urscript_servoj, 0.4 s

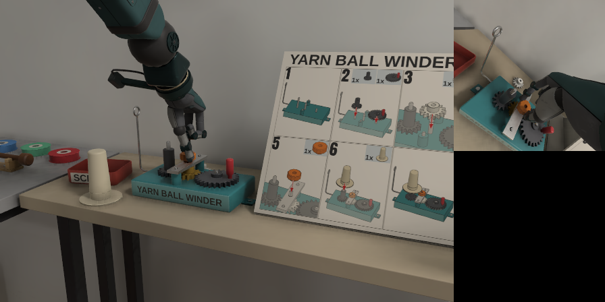R joints 13 30 101 11 0, 654 -126 825, 0 0 -100, 97 -23 0, 5, tips 2 32 124, 29 59 125, 7 44 72. Torso joints 479. Base. Camera -150 -388 1062, 94 22 -27, 22 -97 -2
servoj([0.2337, 0.5309, 1.7682, 0.1965, -0.0041])
rq_move(243)
set_thumb([0.002, 0.032, 0.124])
set_index([0.029, 0.059, 0.125])
set_middle([0.007, 0.044, 0.072])
set_torso([0.479])
set_base([0.000, 0.000, 0.0000])

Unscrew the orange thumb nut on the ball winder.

servoj([0.2342, 0.5321, 1.7673, 0.1962, -0.0053])
rq_move(231)
set_thumb([-0.004, 0.029, 0.124])
set_index([0.032, 0.063, 0.125])
set_base([0.000, 0.000, -0.0001])
